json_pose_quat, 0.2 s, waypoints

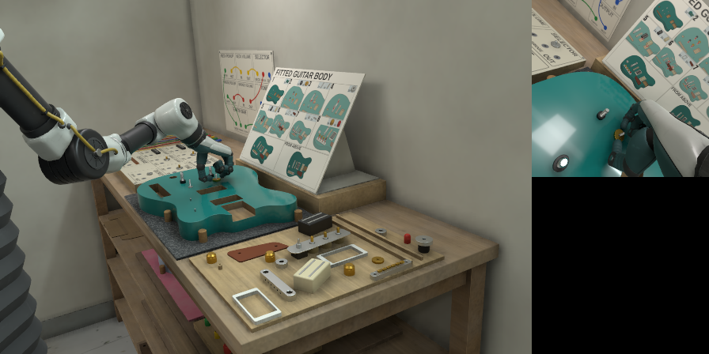R 571 -379 892, 1 0 -100, 76 -65 1, 12, tips 19 28 107, 18 66 108, 7 44 72, -10 42 64, -22 41 58. Base. Camera -585 -780 1272, 93 22 -30, 20 -98 -7
{"arm": {"position": [0.571, -0.379, 0.892], "rotation": [0.002, 0.907, 0.421, 0.004], "gripper": 0.012, "thumb": [0.019, 0.028, 0.107], "index": [0.018, 0.066, 0.108], "middle": [0.007, 0.044, 0.072], "ring": [-0.010, 0.042, 0.064], "little": [-0.022, 0.041, 0.058]}, "base": [0.000, 0.000, 0.000]}

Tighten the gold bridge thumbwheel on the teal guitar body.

{"arm": {"gripper": 0.011, "thumb": [0.007, 0.029, 0.107], "index": [0.029, 0.064, 0.108], "middle": [0.007, 0.044, 0.071]}}
